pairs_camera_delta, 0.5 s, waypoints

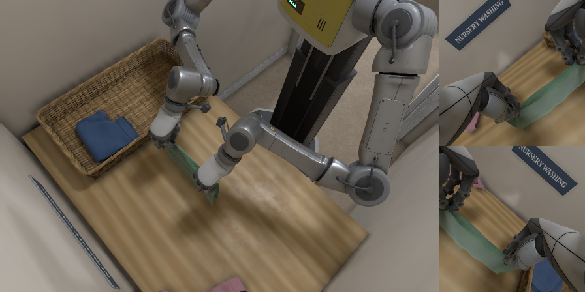R -159 -9 1056, -1 41 91, -65 69 -32, 1, tips 16 38 136, 26 54 136, 6 56 137, -11 51 131. L -34 109 1003, 0 42 91, 78 -56 26, 0, tips 17 -41 135, 26 -55 136, 7 -57 136, -12 -51 131. Base. Camera 1089, 6 -46 -89

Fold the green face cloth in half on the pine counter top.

R: position x=+28 y=-22 z=+17 rotation rx=+1.2 ry=+0.8 rz=-0.9 grip=-1 thumb thumb_x=+3 thumb_y=+24 thumb_z=-8 index index_x=-3 index_y=-11 index_z=-4 middle middle_x=+0 middle_y=-9 middle_z=-5 ring ring_x=+0 ring_y=+0 ring_z=+0 | L: position x=+27 y=-22 z=+17 rotation rx=+0.8 ry=+1.5 rz=-0.2 thumb thumb_x=+2 thumb_y=-21 thumb_z=-8 index index_x=-4 index_y=+12 index_z=-5 middle middle_x=-1 middle_y=+7 middle_z=-3 ring ring_x=+0 ring_y=+0 ring_z=+0 | base forward=+0 left=+0 turn_left=+0.0
